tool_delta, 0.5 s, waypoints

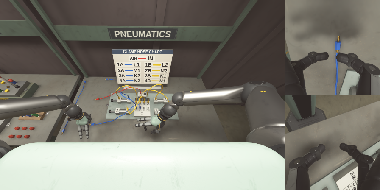R 48 688 150, -46 83 -31, -87 -35 34, 31, tips 0 -25 145, 23 103 129, 0 23 147, -23 103 129. L -420 757 211, -1 100 -7, -3 7 100, 15, tips 0 17 129, 23 -102 129, 0 -15 131, -23 -102 129. Base. Head 0 57. Camera 819, 0 84 54, 100 0 0

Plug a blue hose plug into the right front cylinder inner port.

R519507503506520572499t500500500i500501500m500500500r500500500 L500499500t500500500i500500500m500500500r500500500 B500500500
